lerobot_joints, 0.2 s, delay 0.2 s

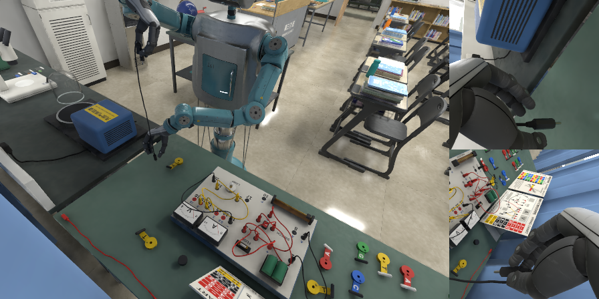R joints 115 14 -73 66 99 -73 -37, 561 3 544, 45 -4 -89, 8 100 0, 5, tips 15 36 124, 24 56 125, 7 57 125. L joints 52 11 -53 75 45 -55 -43, 582 -1 134, 45 8 -89, -18 98 0, 31, tips 15 -24 125, 23 -69 125, 6 -71 125. Torso joints 378. Base. Camera 1007 557 793, -64 -35 -68, -54 84 8
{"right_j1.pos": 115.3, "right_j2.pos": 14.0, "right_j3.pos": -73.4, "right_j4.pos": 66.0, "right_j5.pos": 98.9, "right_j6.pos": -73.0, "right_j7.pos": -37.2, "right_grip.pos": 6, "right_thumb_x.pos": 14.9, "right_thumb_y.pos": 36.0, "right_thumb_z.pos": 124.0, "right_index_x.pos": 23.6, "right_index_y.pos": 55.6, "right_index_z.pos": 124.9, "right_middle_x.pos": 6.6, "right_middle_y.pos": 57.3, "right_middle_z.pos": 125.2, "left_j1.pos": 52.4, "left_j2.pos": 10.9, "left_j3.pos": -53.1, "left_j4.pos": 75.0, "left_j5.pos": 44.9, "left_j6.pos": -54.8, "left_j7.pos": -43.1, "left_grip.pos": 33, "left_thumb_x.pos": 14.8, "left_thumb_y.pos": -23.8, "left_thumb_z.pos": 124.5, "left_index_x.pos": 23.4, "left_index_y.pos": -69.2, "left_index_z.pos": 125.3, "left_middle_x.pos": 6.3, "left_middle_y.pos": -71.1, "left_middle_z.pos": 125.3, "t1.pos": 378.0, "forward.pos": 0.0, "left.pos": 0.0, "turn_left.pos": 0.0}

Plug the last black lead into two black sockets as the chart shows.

{"right_j1.pos": 115.3, "right_j2.pos": 14.1, "right_j3.pos": -73.4, "right_j4.pos": 66.0, "right_j5.pos": 98.9, "right_j6.pos": -73.0, "right_j7.pos": -37.2, "right_grip.pos": 0, "right_thumb_x.pos": 16.1, "right_thumb_y.pos": 45.3, "right_thumb_z.pos": 121.3, "right_index_x.pos": 22.6, "right_index_y.pos": 51.0, "right_index_z.pos": 123.1, "right_middle_x.pos": 6.0, "right_middle_y.pos": 53.2, "right_middle_z.pos": 123.4, "left_j1.pos": 52.6, "left_j2.pos": 10.9, "left_j3.pos": -53.1, "left_j4.pos": 74.4, "left_j5.pos": 45.7, "left_j6.pos": -54.5, "left_j7.pos": -44.2, "left_grip.pos": 27, "left_thumb_x.pos": 15.0, "left_thumb_y.pos": -26.7, "left_thumb_z.pos": 124.5, "left_index_x.pos": 23.8, "left_index_y.pos": -67.2, "left_index_z.pos": 125.3, "left_middle_x.pos": 6.3, "left_middle_y.pos": -67.6, "left_middle_z.pos": 125.3, "t1.pos": 378.0, "forward.pos": 0.0, "left.pos": 0.2, "turn_left.pos": 0.0}
